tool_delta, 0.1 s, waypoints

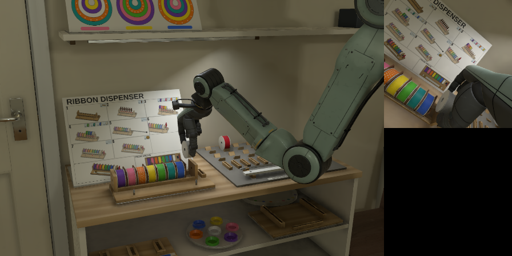R -12 422 1224, 1 100 0, -35 0 94, 34, tips 19 20 148, 20 91 150, 8 54 76, -13 52 67. Base. Camera 542, 0 28 96, 100 0 0

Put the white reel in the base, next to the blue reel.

R502500504501501500484t501513498i501487498m500500500r500499501 B500500499
